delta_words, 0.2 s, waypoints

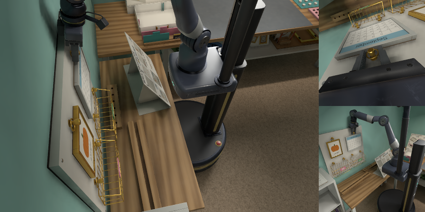R -274 529 587, -23 97 -5, 20 0 -98, 35. Base. Camera 1136, 0 81 58, 100 0 0

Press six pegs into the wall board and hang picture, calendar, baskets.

R left 2 down 1 near 1 tipaway 0 close 35 B500500500
